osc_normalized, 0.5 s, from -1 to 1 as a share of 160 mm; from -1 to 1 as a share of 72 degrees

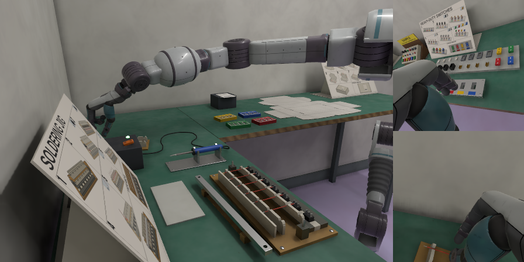R 629 -1035 864, 10 -13 -99, 44 -88 17, 2, tips 22 42 153, 24 75 155, 9 54 93. L 718 -23 1033, 0 0 -100, -100 0 0, 119, tips 22 14 152, 30 -130 154, 6 -130 154. Camera 1232 -228 1174, -80 -50 -32, -52 85 -3

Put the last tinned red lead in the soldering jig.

[-0.002, -0.004, -0.028, -0.005, -0.001, 0.002, 1.00, -0.001, 0.017, -0.003, 0.007, -0.022, -0.003, 0.000, 0.000, 0.000, 0.000, 0.000, 0.000, 0.000, 0.000, 0.000, -1.00, 0.000, 0.000, 0.000, 0.000, 0.000, 0.000, 0.000, 0.000, 0.000]
